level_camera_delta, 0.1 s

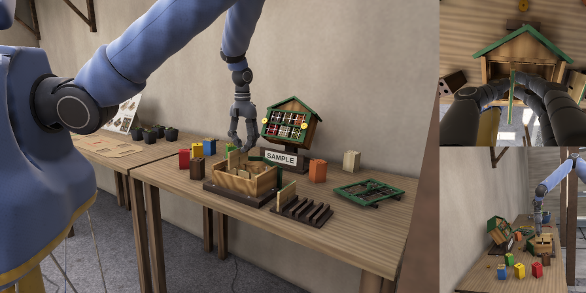R 87 317 1073, 2 100 -2, 77 -3 -63, 2, tips 0 -14 176, 15 10 178, -15 10 178. Base. Camera 480, 0 28 96, 100 1 0

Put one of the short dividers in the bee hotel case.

R499504500501499500498t500524488i500482491m500482491 B500500500
